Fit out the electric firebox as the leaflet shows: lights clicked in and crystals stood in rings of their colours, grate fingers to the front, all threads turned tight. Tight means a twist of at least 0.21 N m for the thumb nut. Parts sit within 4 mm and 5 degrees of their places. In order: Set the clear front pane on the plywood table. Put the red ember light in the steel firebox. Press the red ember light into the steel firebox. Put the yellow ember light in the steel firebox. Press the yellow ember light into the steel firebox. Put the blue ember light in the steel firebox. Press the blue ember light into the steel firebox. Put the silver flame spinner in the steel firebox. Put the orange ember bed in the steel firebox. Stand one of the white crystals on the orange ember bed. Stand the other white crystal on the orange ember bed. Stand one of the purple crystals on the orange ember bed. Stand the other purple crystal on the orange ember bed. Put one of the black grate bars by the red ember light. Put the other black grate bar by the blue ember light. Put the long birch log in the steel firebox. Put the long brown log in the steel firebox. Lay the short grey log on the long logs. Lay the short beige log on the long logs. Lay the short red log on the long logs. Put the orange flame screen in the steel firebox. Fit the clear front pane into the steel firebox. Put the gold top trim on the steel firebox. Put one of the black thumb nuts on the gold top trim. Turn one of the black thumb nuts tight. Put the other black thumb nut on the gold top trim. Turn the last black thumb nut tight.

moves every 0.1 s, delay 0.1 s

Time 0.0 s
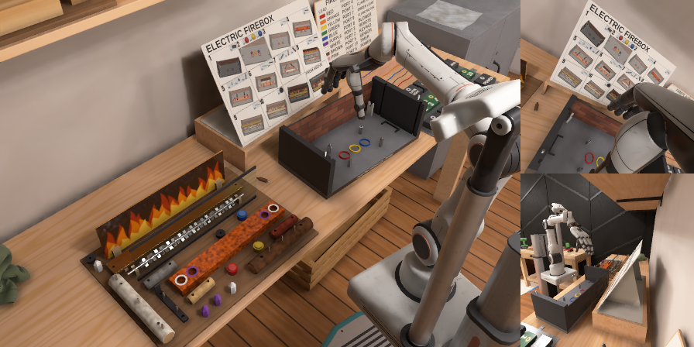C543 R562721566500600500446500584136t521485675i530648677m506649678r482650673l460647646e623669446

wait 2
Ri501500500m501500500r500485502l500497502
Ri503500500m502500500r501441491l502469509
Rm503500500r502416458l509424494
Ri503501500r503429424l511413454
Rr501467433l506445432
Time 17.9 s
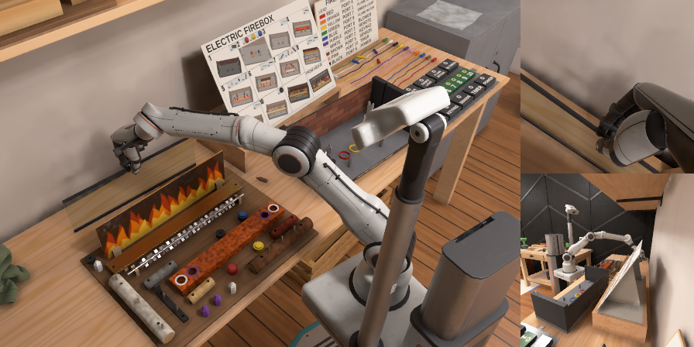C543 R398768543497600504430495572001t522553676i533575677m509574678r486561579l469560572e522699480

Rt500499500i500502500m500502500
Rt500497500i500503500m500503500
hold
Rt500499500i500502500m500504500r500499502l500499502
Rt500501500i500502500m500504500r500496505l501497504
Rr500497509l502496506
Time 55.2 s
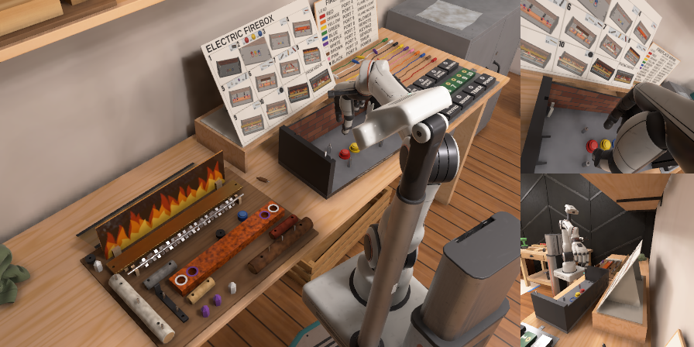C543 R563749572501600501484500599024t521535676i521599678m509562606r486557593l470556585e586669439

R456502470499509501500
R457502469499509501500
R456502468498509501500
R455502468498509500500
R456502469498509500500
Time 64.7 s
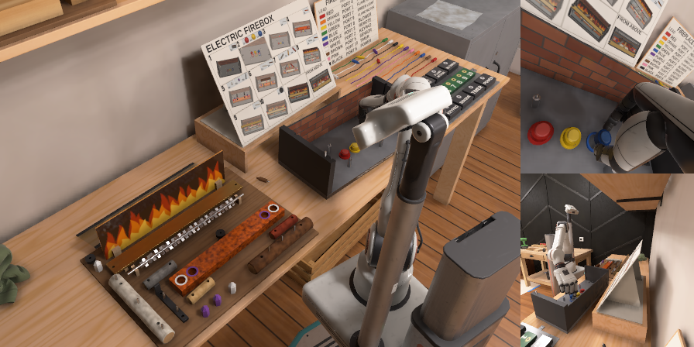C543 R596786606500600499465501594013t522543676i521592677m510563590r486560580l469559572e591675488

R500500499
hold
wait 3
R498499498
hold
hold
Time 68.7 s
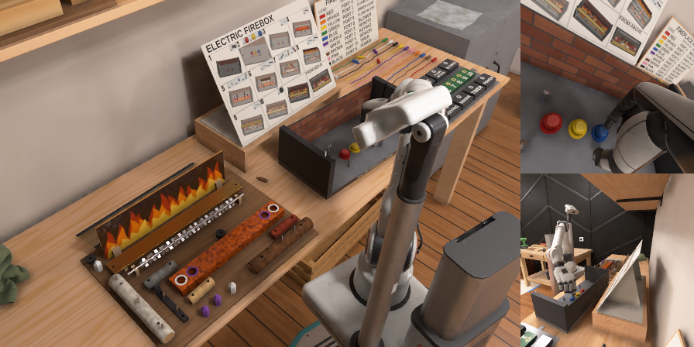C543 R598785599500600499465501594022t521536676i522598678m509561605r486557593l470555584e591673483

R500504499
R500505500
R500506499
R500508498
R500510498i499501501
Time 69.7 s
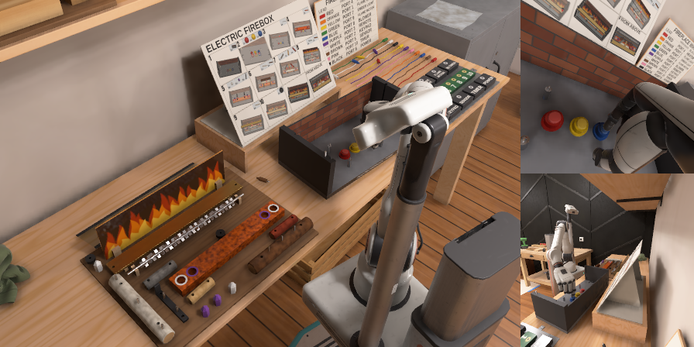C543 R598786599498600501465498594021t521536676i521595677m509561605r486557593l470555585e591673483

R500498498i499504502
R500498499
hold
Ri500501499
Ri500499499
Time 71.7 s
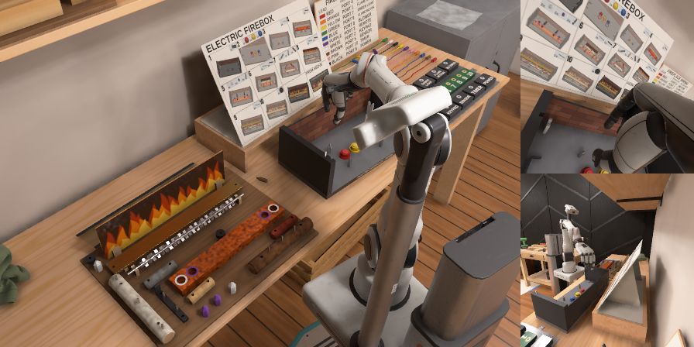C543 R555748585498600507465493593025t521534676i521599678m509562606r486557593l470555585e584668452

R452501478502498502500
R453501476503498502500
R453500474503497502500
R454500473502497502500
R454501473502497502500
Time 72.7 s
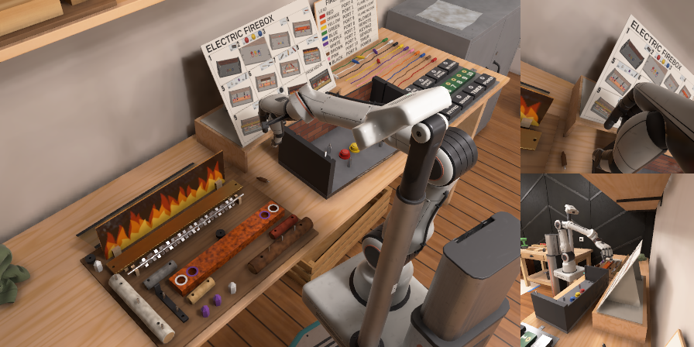C543 R504749557493598517457481588025t521534676i521599678m509562606r486557593l470555585e594669442

R457501467501495502500
R459501467502495503500
R461502465502495503500
R461502463501494502500
R463502463501493502500
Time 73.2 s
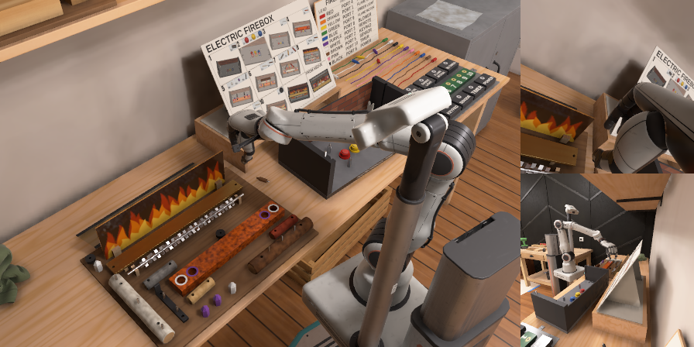C543 R481749538488597522451475583025t521534676i521599678m509562606r486557593l470555585e595669447

R464501462501493502500
R466501461501492502500
R468503460501492503500
R468505458501492503500
R470511459501492502500
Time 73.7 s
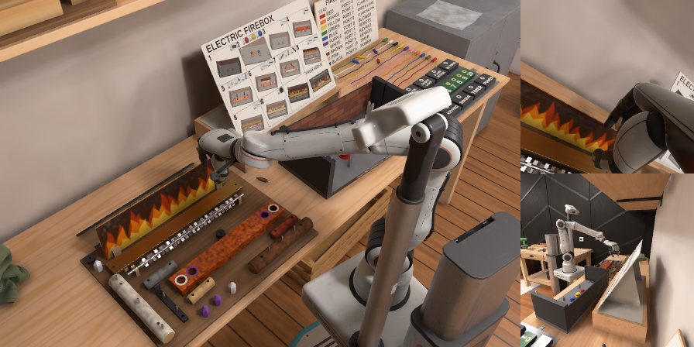C543 R462750516482596523441470575025t521534676i521599678m509562606r486557593l470555585e592668452

R472519463501492502500
R476529469501493502500
R481539475500495502500
R487545482500496502500
R493546490
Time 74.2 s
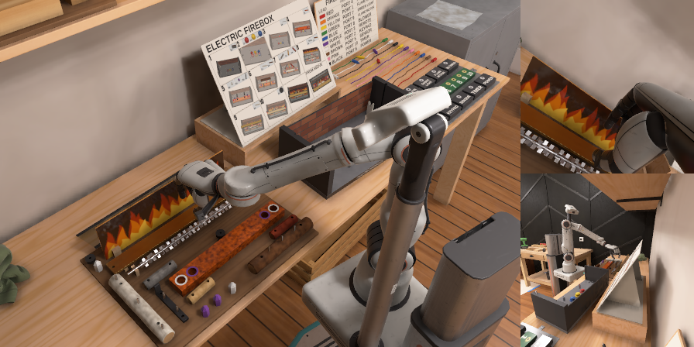C543 R448765498477594524433467567025t521534676i521599678m509562606r486557593l470555585e581668455

R498540496
R501533499499499501500
R502521501
R502509501
hold
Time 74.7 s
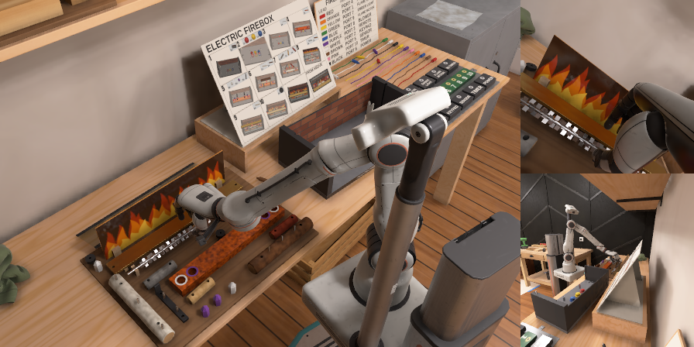C543 R446783496476594523432467566025t521534676i521599678m509562606r486557593l470555585e568669456

hold
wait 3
R502499502
hold
hold
hold
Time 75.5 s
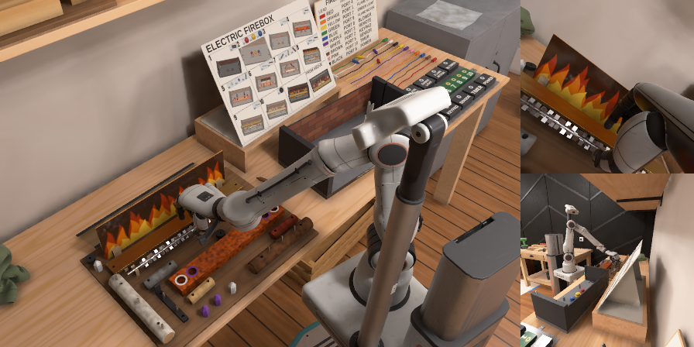C543 R446783496476594523432466566025t521534676i521599678m509562606r486557593l470555585e568669456

R501503500t501505500i500496500
R502507501500501500500
R503508501
R502508501t500504500i500496500
R501508501i500496500
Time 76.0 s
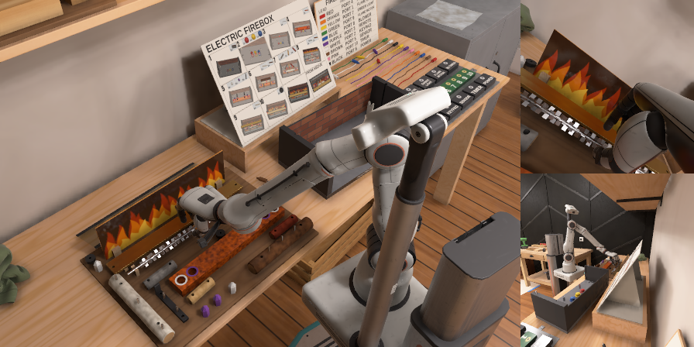C543 R447786497476594523433467566018t522539676i522595678m509561605r486557593l470555585e567670456

R501508501501501500500t500503500i500496500
R500507502
R500508502500500500500t501513497i502487497m500500497r500501497l500501497
R499508502t500502499i500497499m500501500r499500500l501500500
R499506502t500511497i501489497m500500497r500500498l501500498
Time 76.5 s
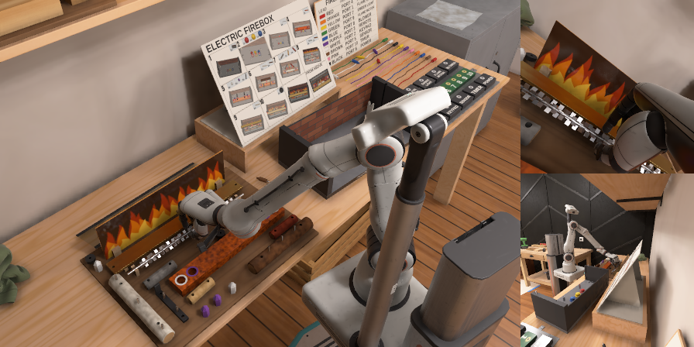C543 R447791497476594524433466566005t522547675i523586677m509561604r486557592l470556583e563670456

R500504501t501511497i501488497m500500495r500500496l501501496
Ri501489497m500500495l501501496
Ri502489497m500500495r500500496l501501496
Rt501508498i501493498m500500496r500501496l501501497
Rt501504499i501496499m500500496r500501496l500501497
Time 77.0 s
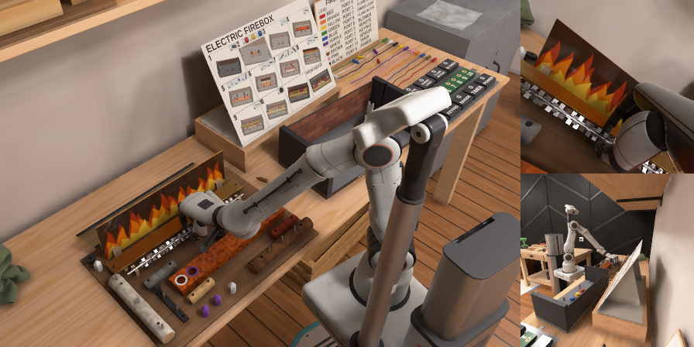C543 R446792498476594524433466566006t522547675i522586677m509562598r486557587l470557579e561671457

Rm500500496r500501496l500501497
R501501501m500500496r499501496l500501497
R501495501t501506499i501494499m500500496r499501496l500501497
R501487501m500501496l500501497
R501477501t500507499r500502498l500501498
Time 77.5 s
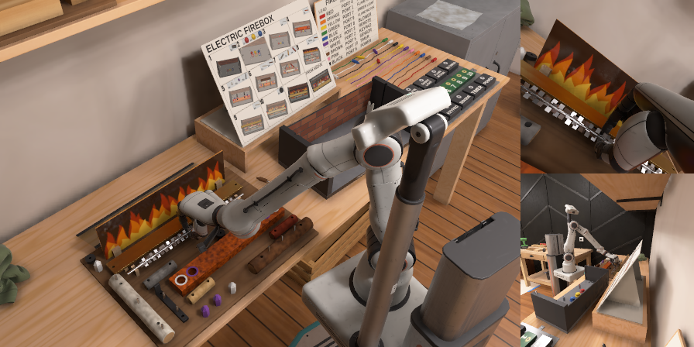C543 R446790498476594524433466566006t522547676i523585677m510562592r486559581l469559574e562671457

R501468502i500496499m500502498
R504460506t499502500i499499500m499501500l501500500
R508452511t500501500i500498500r499501501
R509460513499500499500t499498502i499502502m499498516r500497514l501496512
R505480508t500499502i500501502
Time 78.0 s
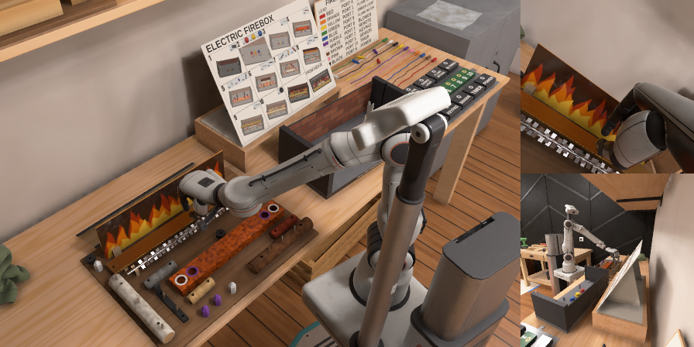C543 R448770501476594524433466566000t522553675i523581676m509564590r486560581l469559573e575668456

Rt500500501i500500501
Rt500504500i500496500
R501499500t500505500i500495500
hold
Rt500498500i500499500
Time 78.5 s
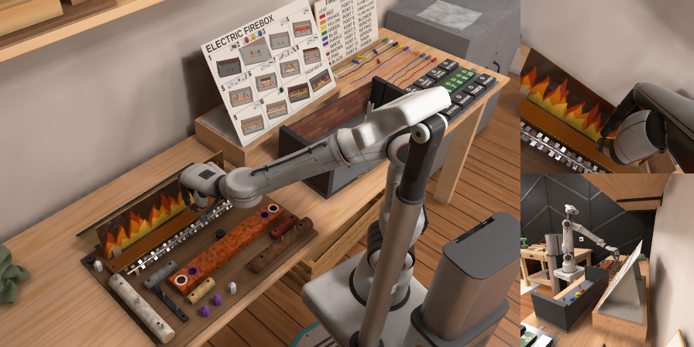C543 R449768502477594523433467567000t522556676i523578678m509562605r486557594l470555584e579668455

R500501497499500500500t500490500i499508500
R499504492498500499500t499485500i498514500
R498514489498500498500t500485500i499515500
R497528488i499510500
R498532491499500499500
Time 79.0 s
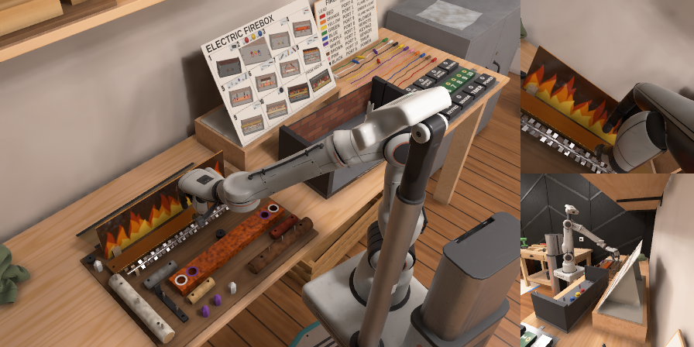C543 R448773499479595521433470567015t521541676i522591678m509562605r486557594l470555584e577668455

R500528495
R501516499
R501506500
Ri500501500
R501499500
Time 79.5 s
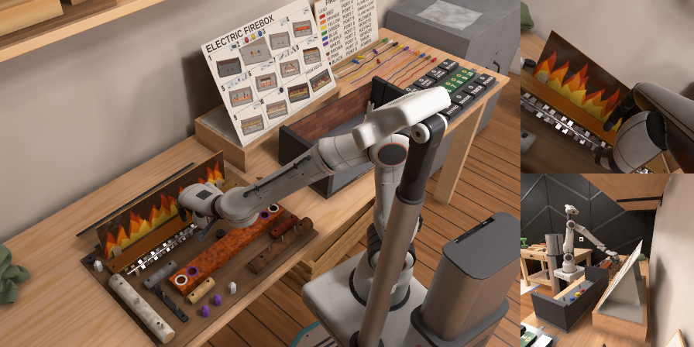C543 R447783496479596520432471568019t521538676i522594678m509562605r486557594l470555584e569669456

Rt500501500i500499500
R501504500i500498500m499500500
R501510500499500500500t501511498i502489497m499500498r500500498l500500498
R501512501t500502500i500499500m499500500r499500500l501500500
R500510501t500507498i501493498m500500499r500500499l500500499
R500509501t499496501i499506501m500500501r500500501l500500501
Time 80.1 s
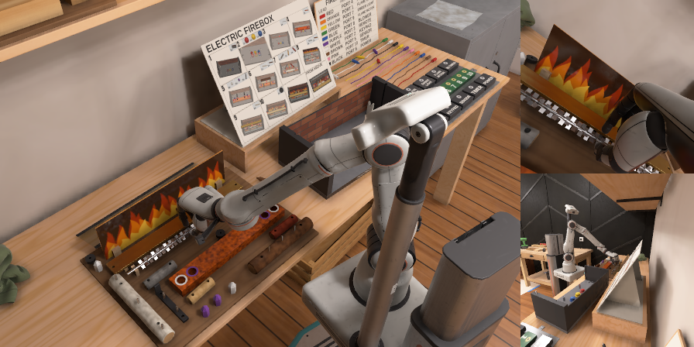C543 R447787497480596520432472568010t522544676i523588677m508562604r486557593l470555584e566670456

R499508501t500503499i501497499
R499507502t501510498i502490498m499500496r500501497l501501497
R499507502t502519495i503482495r500500496
R501505501t499494502i499506502m499500500r500500499l501500500
R501504500t499492503i499508502m499500503r500500503l500500503
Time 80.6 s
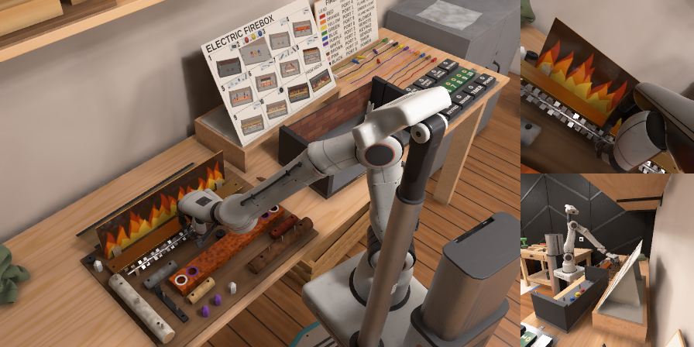C543 R446791497479596520432472568004t522549675i525585677m507562601r486557590l470556581e562671457

Rt499490503i499508502r500500503
Rt500496501i499505501m499500502r500500502l500500502
Rt500502500i498503500m500500501
Rt500507500i500497500
Rt500506500i500496500
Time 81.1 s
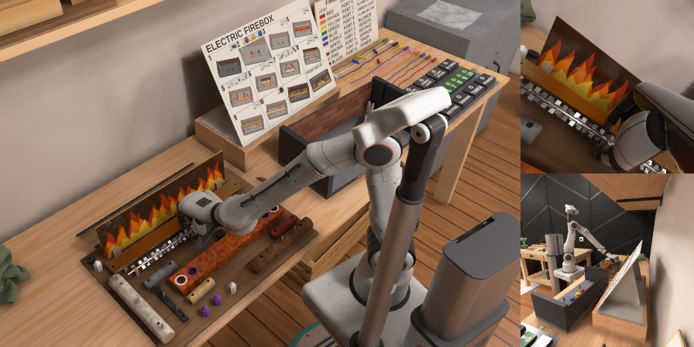C543 R446792497480596520432472568013t521543677i524591678m507562605r486557594l470556585e562671457

Rt500506500i501496500m499500500
Rt500502499i500498499
Rt500506498i500494498m500500499r500500499l500500498
Rt501511497i500489497m501500495r500500496l501500496
Rt501513496i500488496
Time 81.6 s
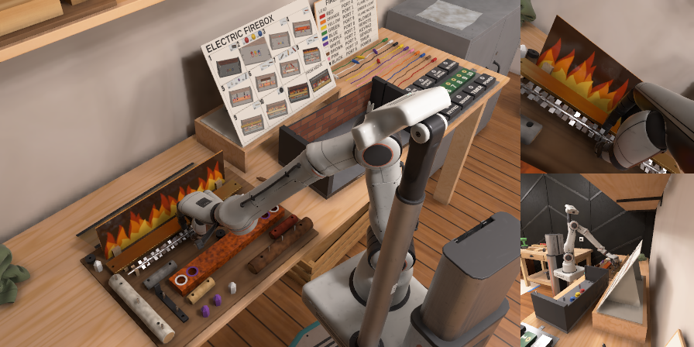C543 R446792497480596520432472568007t521547677i524589678m507562605r486557593l470556584e562671457

Rt501513496m501500495r500500496l501501496
Rm501500496r500500496l501501496
Ri501489497m501500496r500500496
Ri500488497m501500496r500501496l500501497
Rm501500496r500501496l500501497
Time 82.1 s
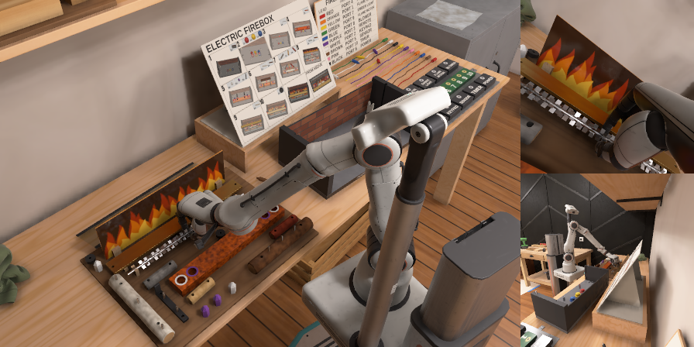C543 R446792497480596520432472568006t521548676i523588678m508563597r486557586l470557578e562671457

Rm500500496r499501496l500501497
Rm500500496r499501496l500501497
Rm500500496l500501497
hold
Rm500501498r500502498l500501499
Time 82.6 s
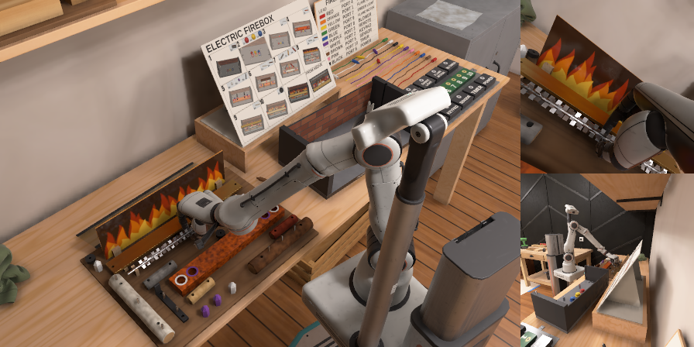C543 R446792497480596520432472568006t520548676i522588678m509563591r486558581l469559573e562671457

hold
R501494500
R501487500
R501478500
R502471501
R504461505
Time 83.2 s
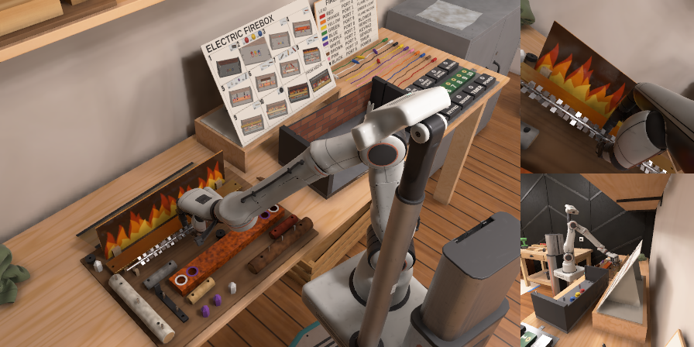C543 R446787497479596520432472568007t520548676i522588678m509564589r486560580l469560572e565670457

R506453509500500499500
R510451516
R514453524499501499500
R518462532
R521469539499501499500
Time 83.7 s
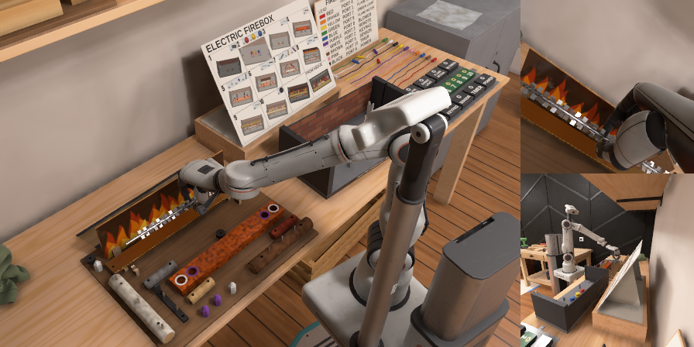C543 R450764504480596519432472568007t520548676i522588678m509564589r486560580l469560572e581668455

R525478544499501498500
R527485546
R527491547499502499500
R527492547499502499500
R529492547500502498500t500513496r499501500
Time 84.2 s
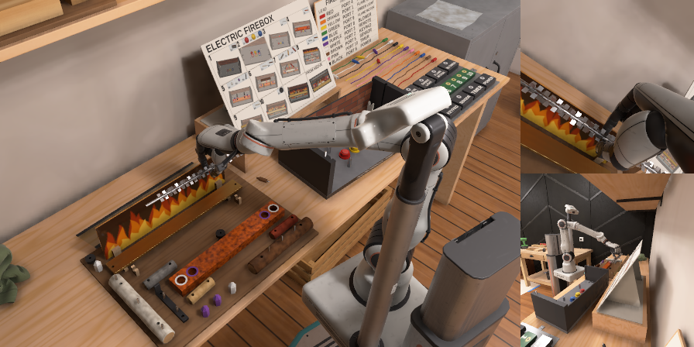C543 R463753528483597517433476570007t520548676i522588678m509564589r486560579l469560572e588668453

R529493546
R530493546500501499500
R532493545500501499500
R533494544500501499500
R534493544500501499500
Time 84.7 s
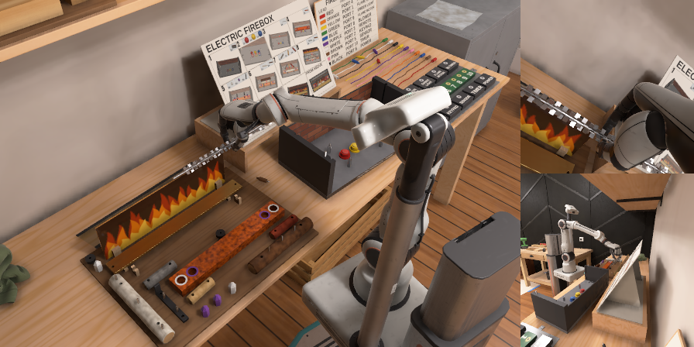C543 R478750553485598515434479572006t519548676i522588678m509564589r485560580l469560572e585668453

R535493543
R537494541501502499500
R538494541
R538493540
R539493540
